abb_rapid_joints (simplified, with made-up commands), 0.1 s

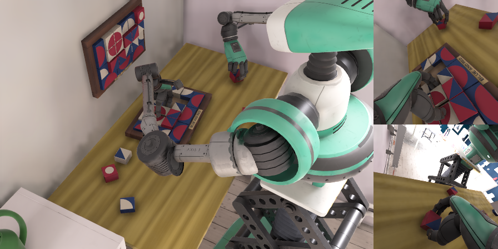R joints 71 54 -77 70 104 -105 -135, 440 -345 41, 1 0 -100, -88 48 -1, 39, tips 15 19 124, 24 73 125, 7 73 125, -10 40 63, -21 39 57. L joints 66 20 -65 75 72 -71 -29, 536 5 49, -6 18 -98, -27 95 19, 56, tips 15 -11 124, 24 -82 125, 7 -82 126, -10 -39 62, -22 -39 57. Torso joints 264. Base. Camera -163 788 1045, 42 -56 -72, -79 -61 1
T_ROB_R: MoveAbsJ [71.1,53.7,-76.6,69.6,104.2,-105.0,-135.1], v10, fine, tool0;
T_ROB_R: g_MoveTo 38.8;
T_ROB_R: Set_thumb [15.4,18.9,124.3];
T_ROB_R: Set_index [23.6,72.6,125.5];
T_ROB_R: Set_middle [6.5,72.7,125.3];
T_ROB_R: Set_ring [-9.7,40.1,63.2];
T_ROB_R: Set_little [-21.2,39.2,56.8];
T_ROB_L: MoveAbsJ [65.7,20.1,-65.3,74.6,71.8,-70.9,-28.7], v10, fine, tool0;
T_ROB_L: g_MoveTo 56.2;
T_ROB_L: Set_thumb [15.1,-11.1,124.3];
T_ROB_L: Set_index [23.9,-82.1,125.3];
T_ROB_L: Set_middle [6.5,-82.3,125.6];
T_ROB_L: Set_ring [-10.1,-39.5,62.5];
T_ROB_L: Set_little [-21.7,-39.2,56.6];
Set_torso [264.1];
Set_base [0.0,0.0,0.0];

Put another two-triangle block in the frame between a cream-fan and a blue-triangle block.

T_ROB_R: MoveAbsJ [72.5,52.0,-75.7,70.6,106.6,-104.3,-127.8], v150, fine, tool0;
T_ROB_R: g_MoveTo 23.6;
T_ROB_R: Set_thumb [16.3,31.5,122.3];
T_ROB_R: Set_index [22.7,64.6,124.4];
T_ROB_R: Set_middle [6.5,65.7,123.3];
T_ROB_R: Set_ring [-9.8,40.1,61.3];
T_ROB_R: Set_little [-20.2,40.2,54.9];
T_ROB_L: MoveAbsJ [65.3,21.2,-65.0,75.6,72.0,-71.1,-28.9], v60, fine, tool0;
T_ROB_L: Set_thumb [15.2,-10.8,124.3];
T_ROB_L: Set_index [23.9,-81.7,125.3];
T_ROB_L: Set_middle [6.5,-82.4,125.6];
T_ROB_L: Set_ring [-10.2,-39.2,63.7];
T_ROB_L: Set_little [-21.6,-39.3,58.3];
